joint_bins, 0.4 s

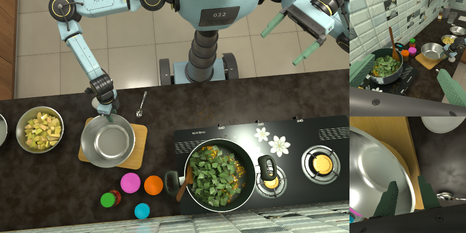R joints 52 91 -72 115 -113 54 138, 385 -476 102, 36 -4 -93, -89 26 -36, 36. L joints 94 39 -27 120 -87 88 18, 355 104 598, 54 -73 -42, -84 -49 -22, 110. Torso joints 323. Camera 667 -205 1276, -21 1 -98, 9 100 -1

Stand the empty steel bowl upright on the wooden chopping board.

139 156 145 158 151 147 124 83 128 128 128 128 128 128 128 255 128
